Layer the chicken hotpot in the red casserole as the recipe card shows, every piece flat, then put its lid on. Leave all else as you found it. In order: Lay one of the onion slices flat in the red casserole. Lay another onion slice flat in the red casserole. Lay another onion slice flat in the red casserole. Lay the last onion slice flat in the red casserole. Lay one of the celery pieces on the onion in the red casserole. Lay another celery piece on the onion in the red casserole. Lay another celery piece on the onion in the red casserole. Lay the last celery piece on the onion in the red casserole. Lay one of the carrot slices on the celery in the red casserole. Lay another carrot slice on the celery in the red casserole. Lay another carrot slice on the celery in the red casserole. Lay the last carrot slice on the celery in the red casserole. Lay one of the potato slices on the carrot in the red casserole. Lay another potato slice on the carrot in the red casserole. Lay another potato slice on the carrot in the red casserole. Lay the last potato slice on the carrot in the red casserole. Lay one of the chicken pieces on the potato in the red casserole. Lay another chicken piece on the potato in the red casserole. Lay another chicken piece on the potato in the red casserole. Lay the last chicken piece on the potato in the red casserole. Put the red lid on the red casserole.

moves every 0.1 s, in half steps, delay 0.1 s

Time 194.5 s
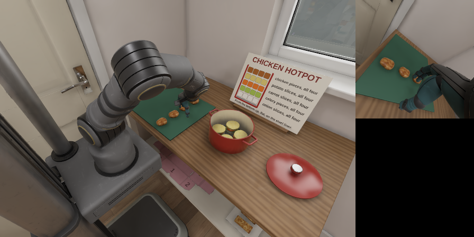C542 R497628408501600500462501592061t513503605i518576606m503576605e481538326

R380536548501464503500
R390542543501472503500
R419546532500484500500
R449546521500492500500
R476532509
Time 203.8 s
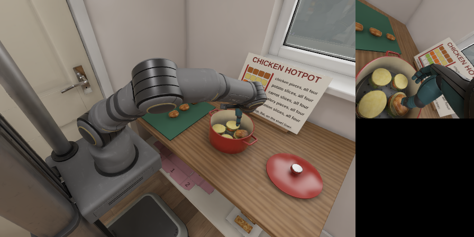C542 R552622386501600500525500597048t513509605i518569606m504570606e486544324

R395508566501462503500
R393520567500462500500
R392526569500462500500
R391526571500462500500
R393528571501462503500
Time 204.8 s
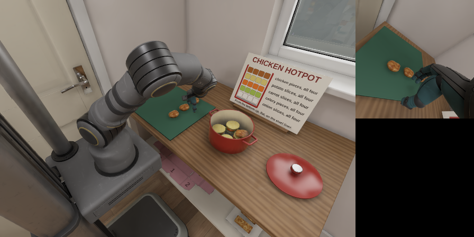C542 R507628415500600500471500596048t513509605i518569606m504570606e486540332

R408542559499474502500
R426544549500484500500
R449546533500492500500
R471536518
R487522506
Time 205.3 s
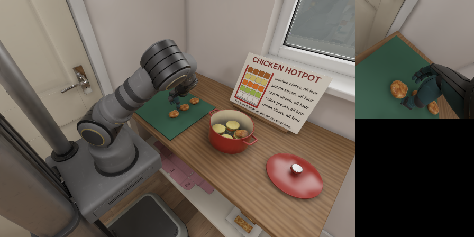C542 R489637427500600500454500589048t513509605i518569606m504570606e491544343

hold
hold
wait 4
R503498499
hold
hold
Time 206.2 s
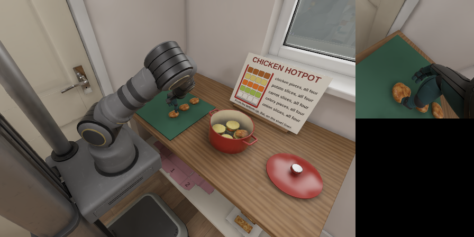C542 R487640428500600500454500589048t513509605i518569606m504570606e492545345

hold
R502516501500494500500t500497500i499503500m500503500
R503532499500488500500
R503544499500486500500
R502544501500488500500
R502538501
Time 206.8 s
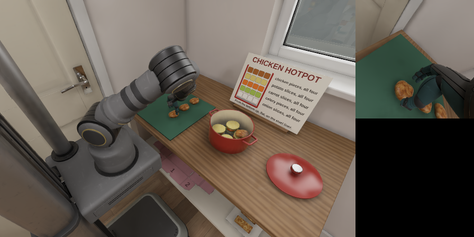C542 R487644428500600500449500586053t513507605i517572606m504572606e494549346

R500530500
hold
hold
hold
R500500500
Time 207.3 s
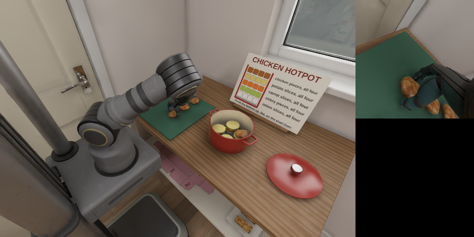C542 R488650428500600500447500585053t513507605i517572606m504573606e497553348

hold
Rt500502500i500499500m500497500
Rt500508500i500494500m500491500
Rt500512500i500490500m500488500
Rt500511500i500490500m500489500
Rt499500500i500500499m500499500
Rt500503499i500501499m500498498
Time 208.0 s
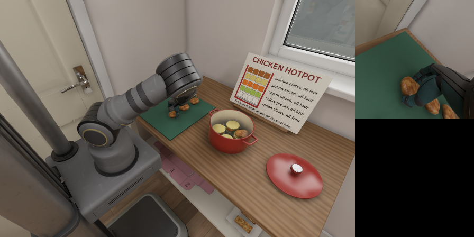C542 R488650428500600500447500585040t513512605i517564606m504565606e497553348

Rt500506499i500500499
Rt500508499i500497500m500496499
hold
Ri500496500m500495499
hold
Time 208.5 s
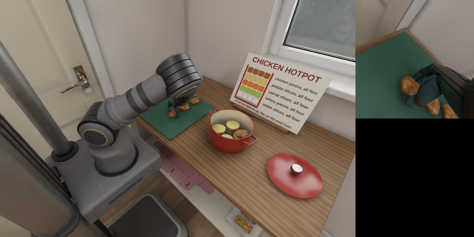C542 R488650428500600500447500585039t513513605i517565605m503566606e497553348

Rm500495499
R500496500
R500482500
R503462499
R511436493500504500500
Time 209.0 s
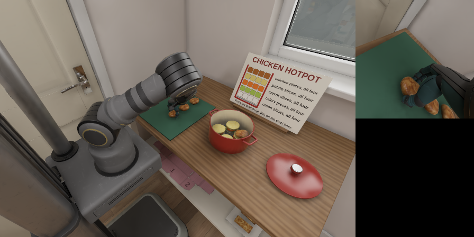C542 R487648428500600500447500585039t513513605i517564605m503565605e497552347

R524418485500512500500
R539416473500524500500
R553426463499534502500
R565444457499542502500
R573458453499544502500
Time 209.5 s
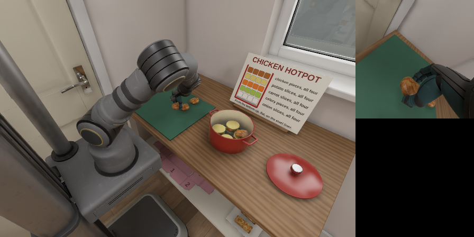C542 R494633423500600500460500592039t513513605i517564605m503565605e489543340

R576468450500546500500
R579472449500546500500
R579474447500546500500
R581476447500544500500
R581476447500544500500
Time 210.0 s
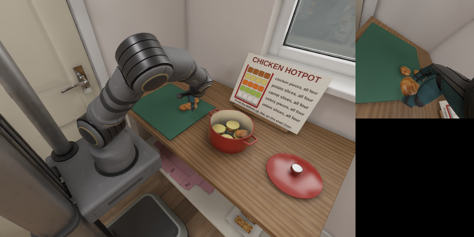C542 R511626412500600500493500600039t513513605i517564605m503565605e481537332

R579476449500544500500
R579476449500546500500
R579476449498546499500
R581478447498546499500
R581482447500544500500
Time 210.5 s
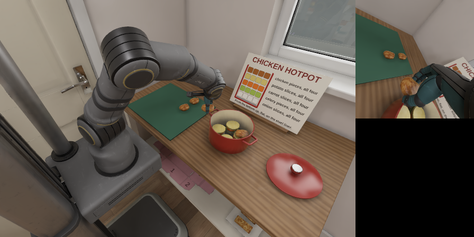C542 R528621401499600500526500597039t513513605i517564605m503565605e476533329

R579494449501536498500
R574510451501528498500
R555526464498516499500
R535534478
R516528491
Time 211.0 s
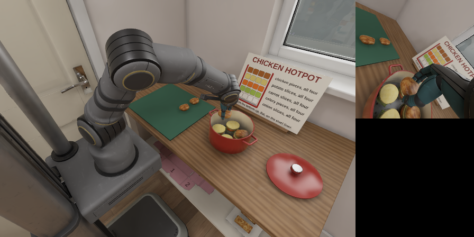C542 R543622391500600500547500588039t513513605i517564605m503565605e477534329

hold
hold
hold
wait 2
R492514504
R484530509
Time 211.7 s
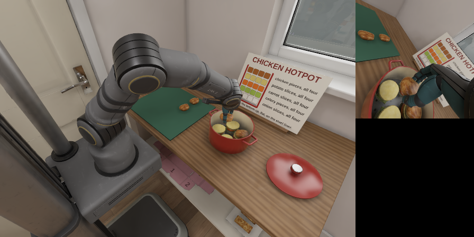C542 R544625390500600500547500588039t513513605i517564605m503565605e480536329

R477550513t498507499
R474558514
R477560511
R485552507
R492542504
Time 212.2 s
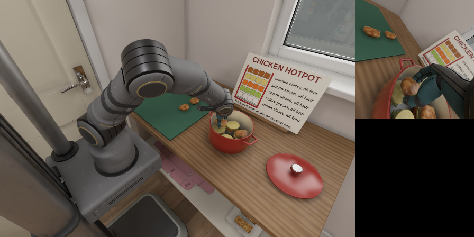C542 R539635393500600500547500588039t512513604i517564605m503565605e483539329

R497530503t501507499
R499516502500502500500
hold
R502500501
hold
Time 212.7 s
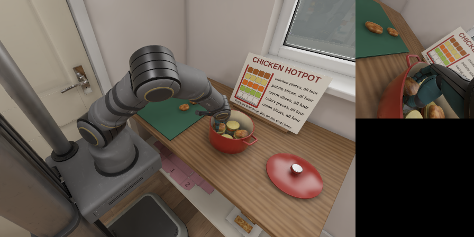C542 R539640393500600500547500588039t512513604i517564605m503565605e486541329

hold
Rt500503500i500499500m500498500
Rt499500500i500499500m500499500
Rt500499500i500501500m500501500
Rt500499500i500502500m500502500
R500500500t500498500i500503500m500503500
Rt500497500i500503500m500503500
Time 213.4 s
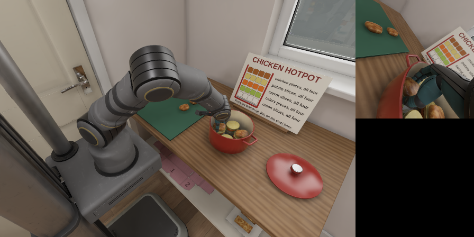C542 R539640393500600500547500588042t512511605i517565605m503567606e486541329

Ri500503500m500503500
Ri500503500m500502500
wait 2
R500490500
R502472501
R508444496500498500500
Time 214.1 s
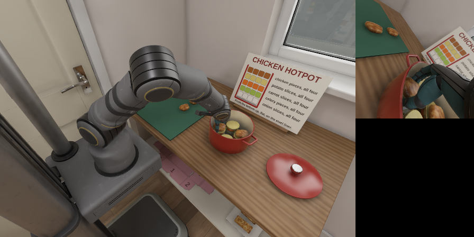C542 R539640393500600500547500588049t512509605i517569605m503570606e486541329

R520418490500496500500
R525406489500492500500
R520412496500486500500
R501434515500480500500
R478460541502474501500
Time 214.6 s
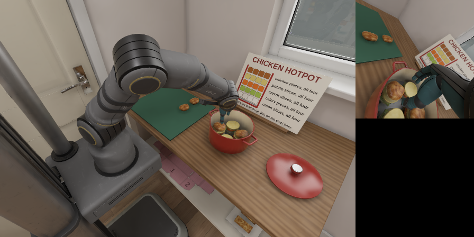C542 R542624392500600500544500590049t512509605i517569605m503570606e479536328

R452488566500466500500
R433510585500460500500
R422526594500456500500
R416530598500452500500
R416532598502452501500
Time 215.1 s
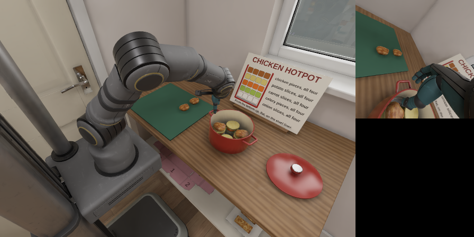C542 R532621405500600500520500598049t512509605i517569605m503570606e481536331

R416532598500452500500
R416534598500452500500
R416534596500452500500
R420538593502456501500
R424546588501464503500
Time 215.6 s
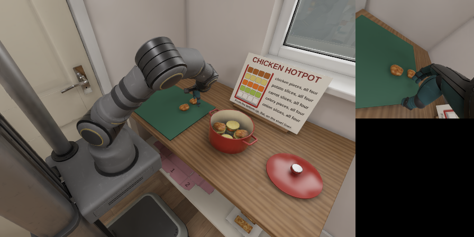C542 R514629426501600500484501599049t512509605i517569605m503570606e489542341

R437550574500474500500
R455550552500486500500
R476540528
hold
R497508503
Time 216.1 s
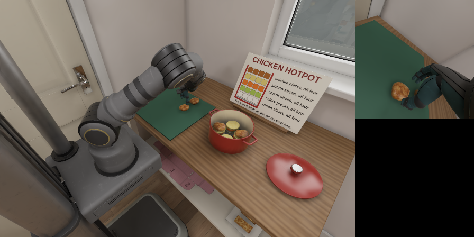C542 R502639441500600500466500594049t512509605i517569605m503570606e494550354

hold
hold
hold
R503514499500488500500t500497500i500503500m500502500
R503528499500476500500
